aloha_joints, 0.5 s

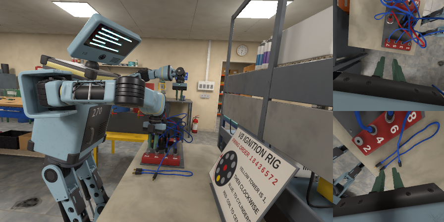R joints 109 17 -106 104 94 -84 13, 394 -59 136, -4 -15 -99, 95 -31 0, 21. L joints 140 52 -123 71 -54 91 100, 516 401 351, -1 -26 -96, -100 7 -1, 21. Torso joints 493. Base. Camera 512 -855 455, -7 98 -16, 100 8 5
[2.451, 0.909, -2.150, 1.240, -0.937, 1.595, 1.750, 0.19, 1.911, 0.298, -1.848, 1.811, 1.643, -1.461, 0.230, 0.19, 0.493, 0.000, 0.000, 0.000]

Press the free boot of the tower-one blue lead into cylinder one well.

[2.451, 0.910, -2.150, 1.241, -0.937, 1.595, 1.750, 0.19, 1.886, 0.110, -1.991, 1.572, 1.663, -1.660, 0.038, 0.19, 0.492, 0.000, 0.000, 0.000]
